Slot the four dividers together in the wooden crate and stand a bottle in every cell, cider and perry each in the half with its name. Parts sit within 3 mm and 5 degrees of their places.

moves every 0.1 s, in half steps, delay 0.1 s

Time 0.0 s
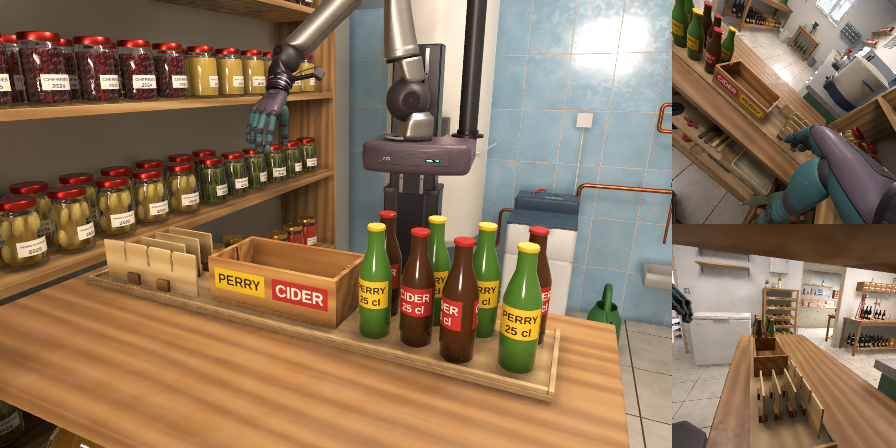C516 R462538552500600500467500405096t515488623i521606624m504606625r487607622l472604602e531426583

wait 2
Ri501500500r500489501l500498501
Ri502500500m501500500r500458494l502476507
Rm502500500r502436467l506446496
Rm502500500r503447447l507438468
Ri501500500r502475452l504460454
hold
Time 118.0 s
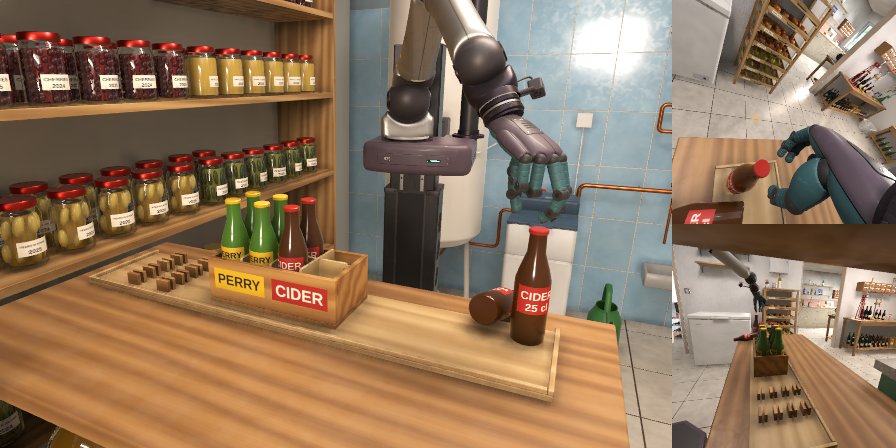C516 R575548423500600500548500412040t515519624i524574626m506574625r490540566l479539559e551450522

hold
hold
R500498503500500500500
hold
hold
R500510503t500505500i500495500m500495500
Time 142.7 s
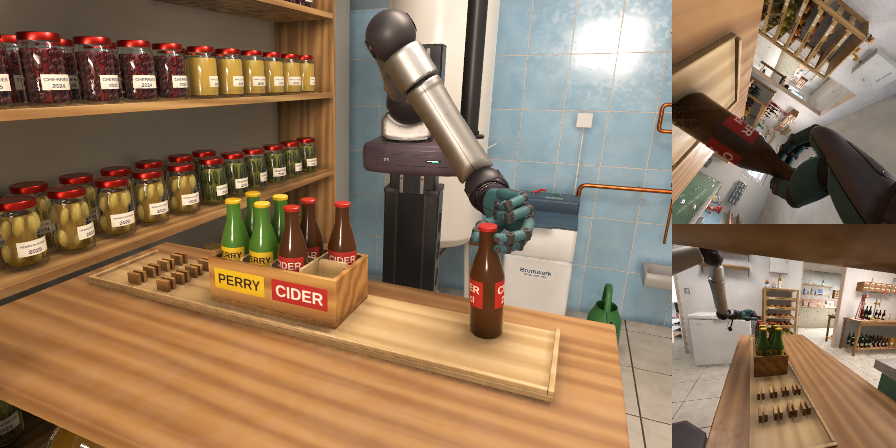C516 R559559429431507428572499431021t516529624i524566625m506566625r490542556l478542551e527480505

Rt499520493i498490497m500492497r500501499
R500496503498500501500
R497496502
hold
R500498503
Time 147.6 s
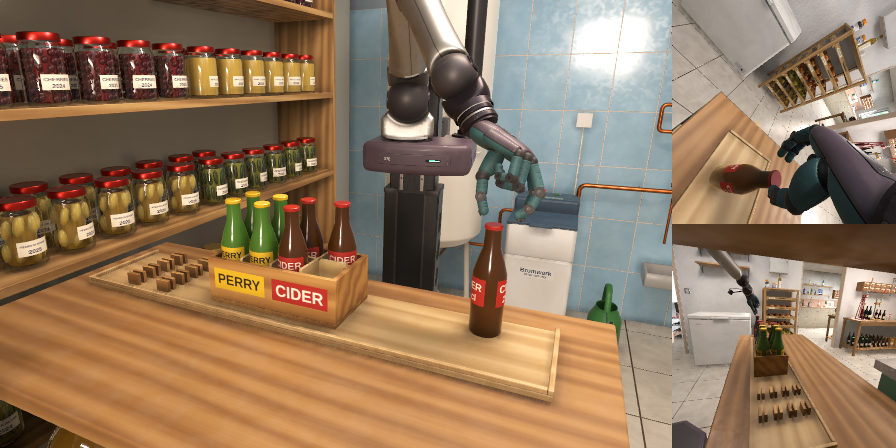C516 R564548432484596478582500442040t515519624i523574625m507574625r490540566l479539560e538446527

R489500488532520475500
R487504489528518478500
R490506493522516479500
R492504496515510487500
R494502499507506493500
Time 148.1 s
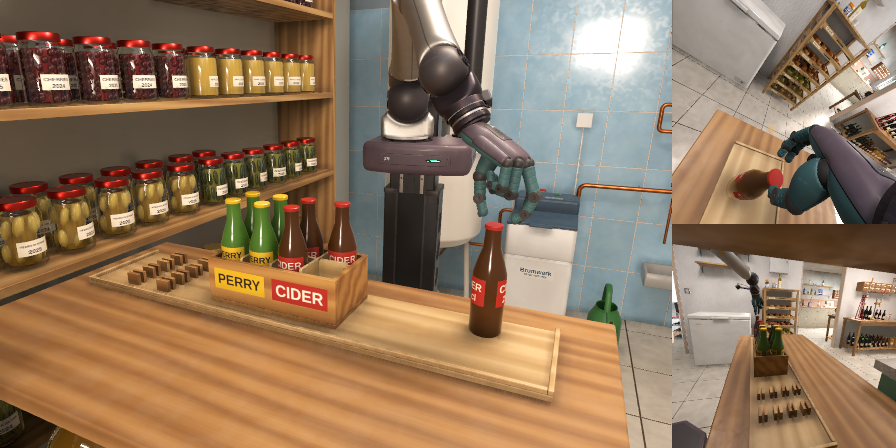C516 R562549430498600498574500433040t515519624i523574625m507574625r490540566l479539560e538451522

hold
R500498503
hold
R500498503500500500500
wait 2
R492508503t500505500i500495500m500495500
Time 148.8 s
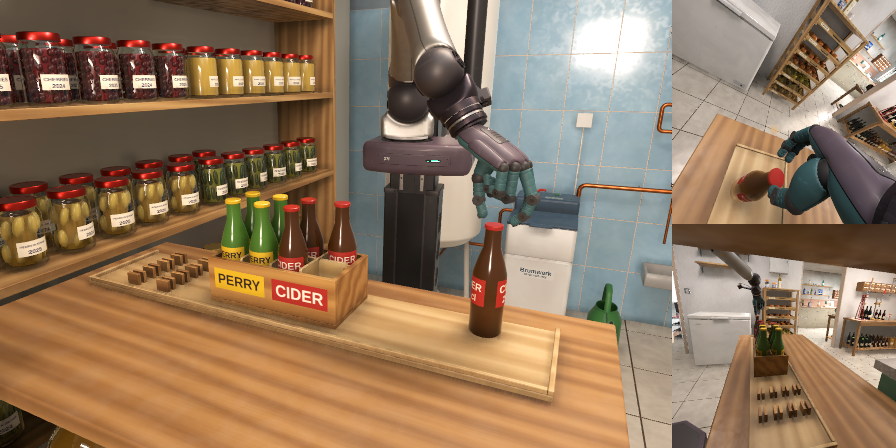C516 R562549430500600500573500432040t515519624i523574625m507574625r490540566l479539560e538451521

R488520504
R488534504t500505500
R492538503t500504500i500495500m500495500
R497528502t500504500m500495500
Rt500504500i500495500
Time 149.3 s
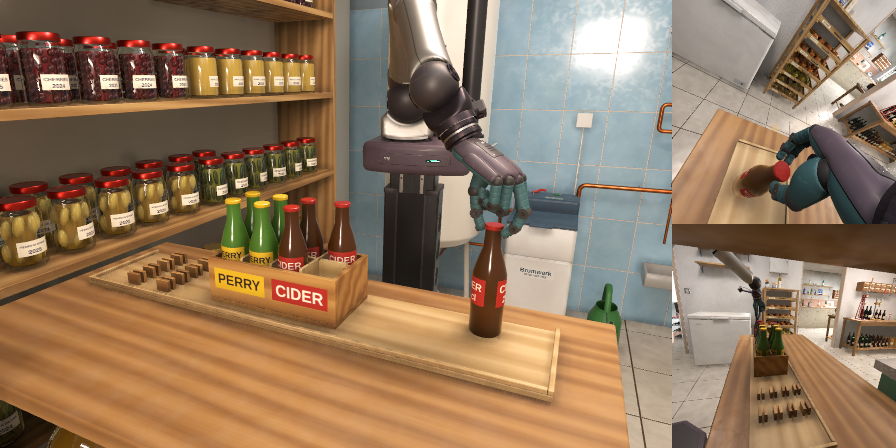C516 R561555430500600500573500432026t515526624i524567625m507567625r490540566l479539560e536454519

Rt500504500i500495500m500495500
Rt500499500i500495500m499500500
Rt500499500i500495500
Rt501509498i500497499m500496499r500500499l500500499
Rt502519495i499495498m500492497r500500497l500500497
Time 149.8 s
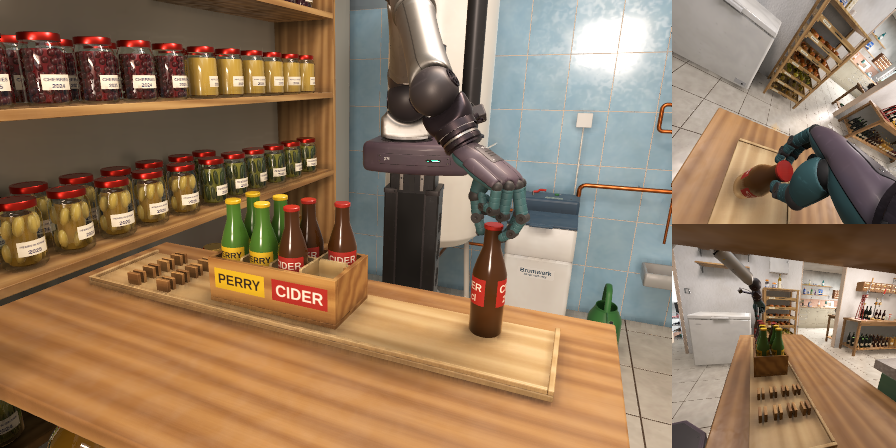C516 R561556430500600500573500432022t515526625i524562626m506565625r490540566l479539560e536454519

Rt501515496i499496498m500494498l501500497
Rt501515496i499494498m500493497r500500497
Ri499493498m500492497r500500497l501501497
hold
Rr500500497
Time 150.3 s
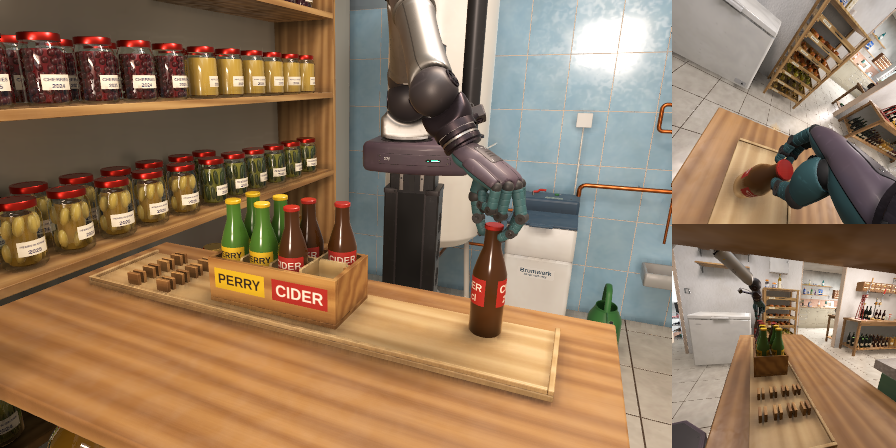C516 R561556430500600500573500432020t515529624i524563625m507564625r490540561l479540555e536454519

R501488502r500500497l500500498
R500476503
R490456503r500501497l500500498
R472438505t501518494i498492497l500501498
R445426509t502520494i498491497m499490496
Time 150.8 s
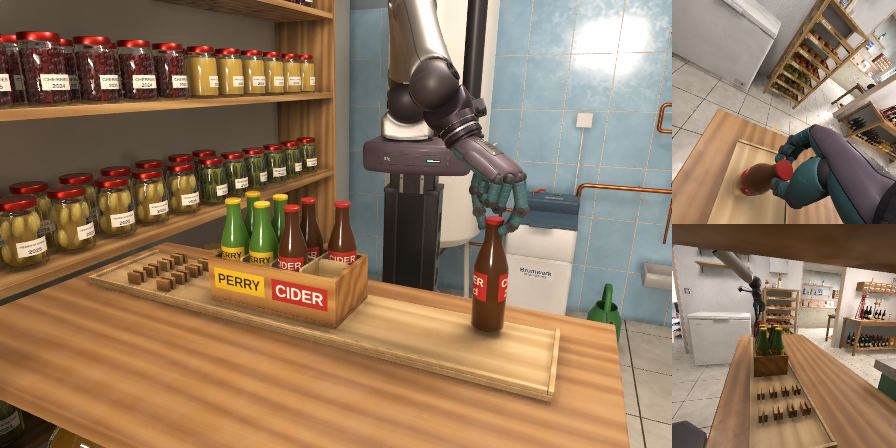C516 R559551430500600500573500432020t515529624i524563625m507565625r490541557l479540552e536452521

R423424513t502522493i498490497m499489496r499501499
R401428516l500501499
R389434520r499502499
R380440521i498489496m500489495e463490524
R374446523e462496519
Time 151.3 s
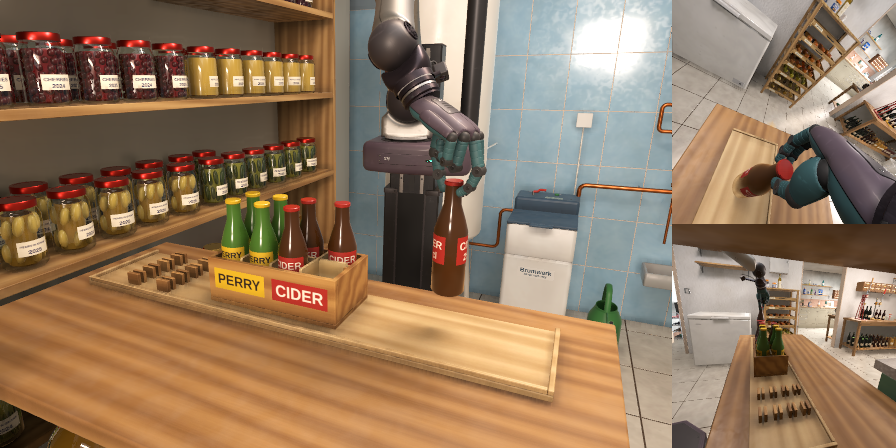C516 R539536433500600500573500432019t515530624i524563625m506565625r490542556l478542551e529447528

R371452522e460502516
R369460526e455506512
R370470528e453510509
R374478530e452514505
R385488532e453516504
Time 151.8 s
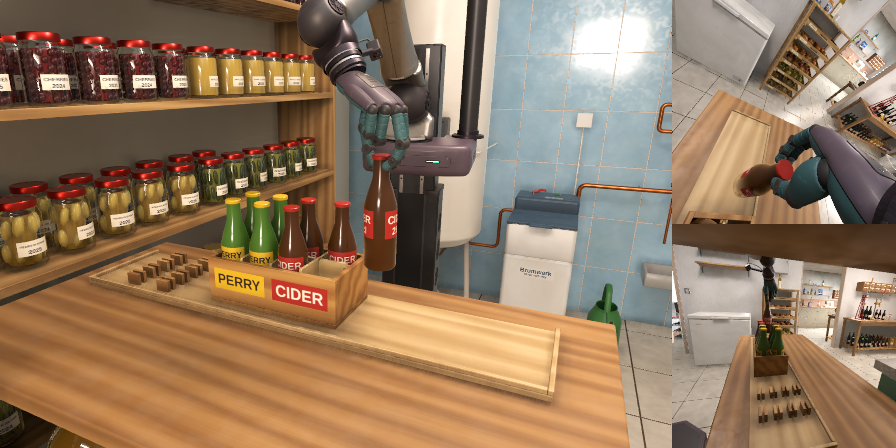C516 R511529438500600500573500432019t515530624i524563625m506564625r490543556l478542551e520447532

R397496531e457518501
R420504529
R443504523
R470502516
hold
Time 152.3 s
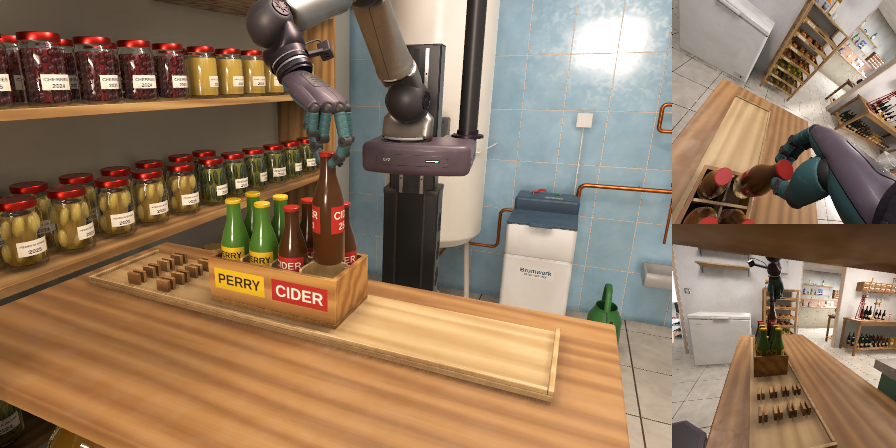C516 R495530444500600500573500432019t515530624i524563625m506564625r490543556l478542551e513450533

hold
hold
hold
hold
R501496502
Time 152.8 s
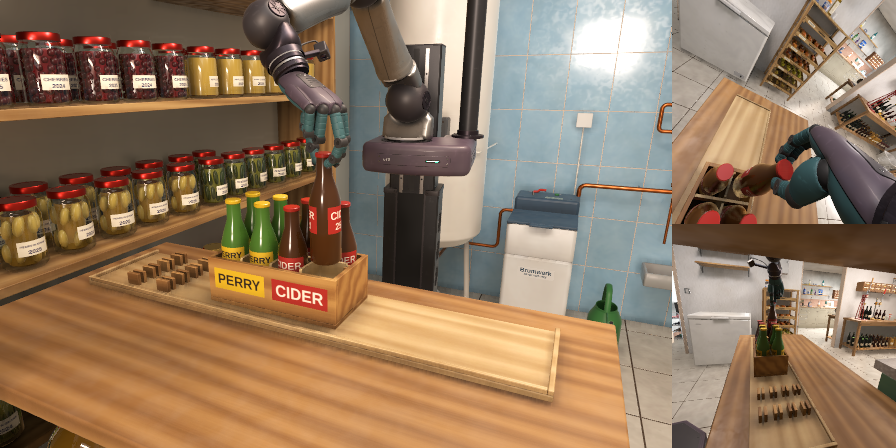C516 R494530444500600500573500432019t515530624i524563625m506564625r490543556l478542551e512450533

hold
hold
R500504503
R499510506498500501500
R499522506
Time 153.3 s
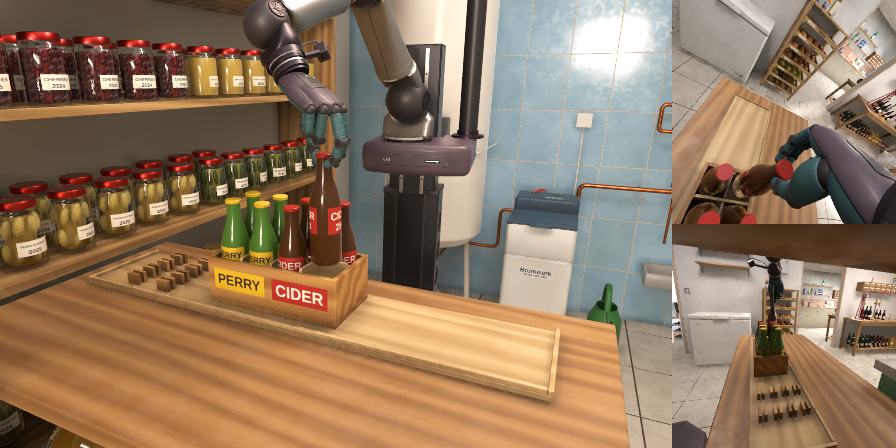C516 R494531444500600500573500432019t515530624i524563625m506564625r490543556l478542551e512450533

R501528504
R502546503
R501560502
R501572502
R500576503
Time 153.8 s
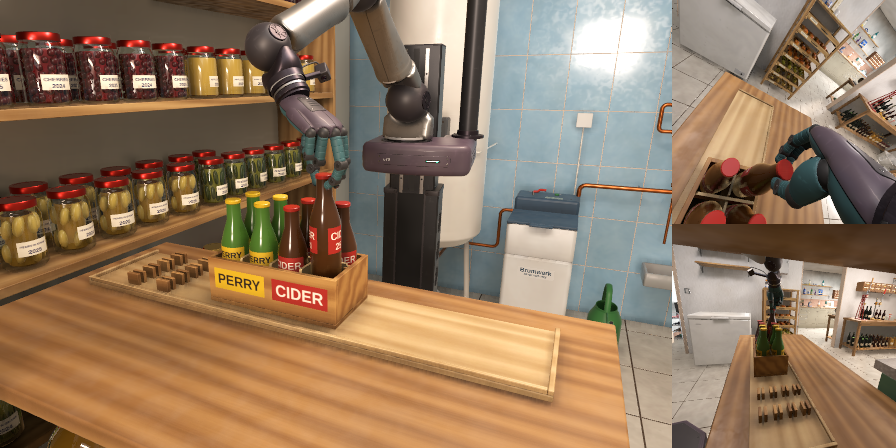C516 R494542444499600500573500432019t515530624i524563625m506564625r490543556l478542551e510453531

R500568503
R501554504
R501532504
hold
hold
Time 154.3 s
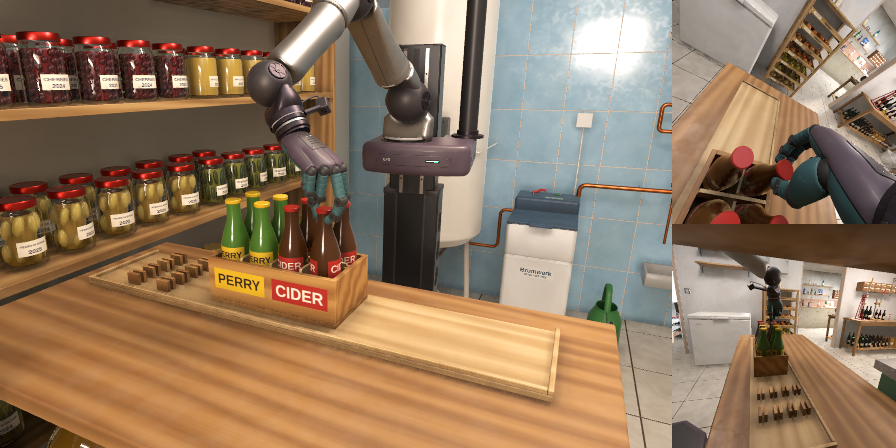C516 R494553444499600500573500432019t515530624i524563625m506564625r490543556l478542551e507457529

R501496502
hold
hold
R498494501
hold
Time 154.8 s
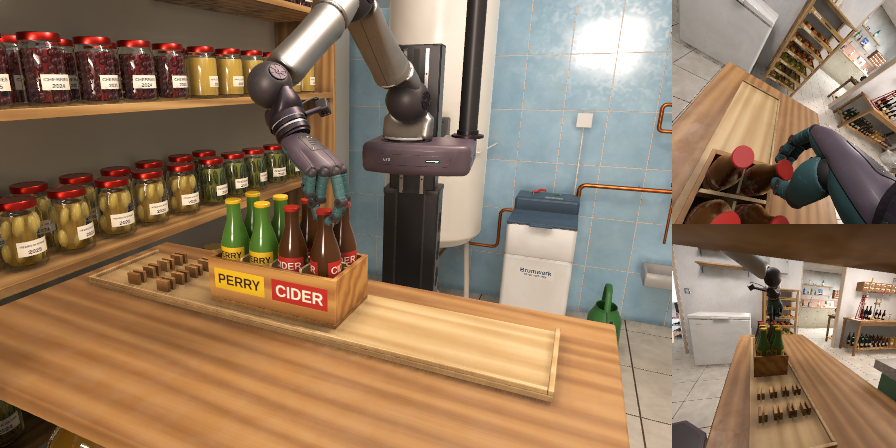C516 R494553444499600499573500432019t515530624i524563625m506564625r490543556l478542551e507458528

hold
hold
R500512503t501516495i499492498m500492497
R500522503t500505499i500497499m500497499
R500514503t500499500i500501500m500501500
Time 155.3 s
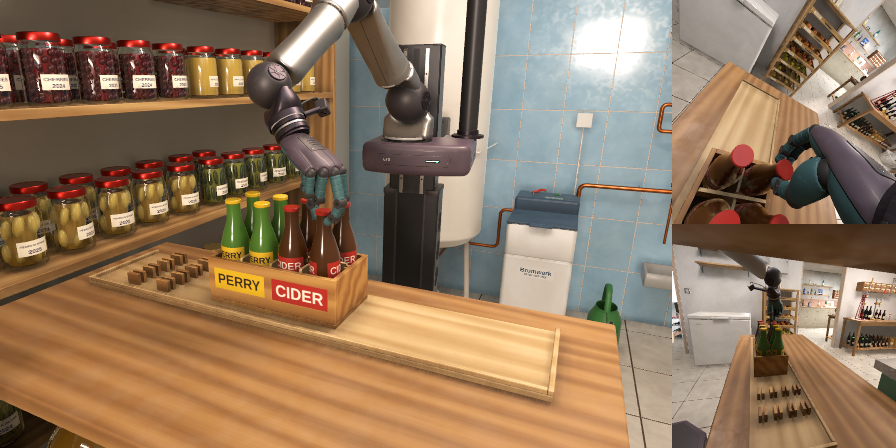C516 R494554444499600499573500432020t515529624i524563625m506564625r490543556l478542551e507458528

R500500503t500497500i500503500m500503500
R498492501t500495500i499505500m500506500
R500482503t500490500i499510500m500511500r500500503l500499504
R501466504t500492500i499511500m500508500r500499504l500499503
R499448506t500495500i500506500m500504500r500498507l501498506
